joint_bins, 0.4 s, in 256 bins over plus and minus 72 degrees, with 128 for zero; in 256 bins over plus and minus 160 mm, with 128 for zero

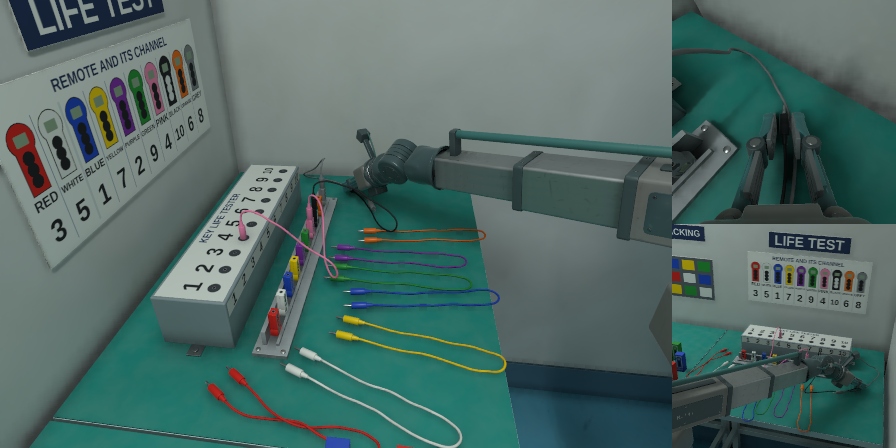R joints -55 81 135 135 -25 -30 -148, 608 707 22, 63 52 -58, 64 -77 0, 17. Torso joints 579. Base. Camera -385 571 538, 83 15 -53, 16 -99 -4

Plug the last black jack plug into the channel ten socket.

128 128 128 128 128 128 128 0 128 128 128 128
